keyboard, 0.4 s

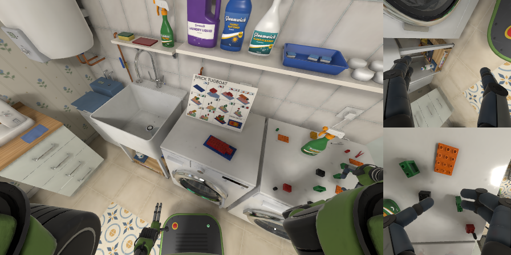R 720 665 183, -2 100 0, -35 -1 -94, 45, tips 0 -32 129, 12 31 131, -12 31 131. L -221 1083 96, 0 69 72, 0 72 -69, 126, tips 0 75 145, 12 -74 147, -12 -74 147. Base. Head 0 52. Camera 1595, 0 78 62, 100 0 0

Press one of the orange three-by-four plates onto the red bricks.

R> d41 f16 s17 e11
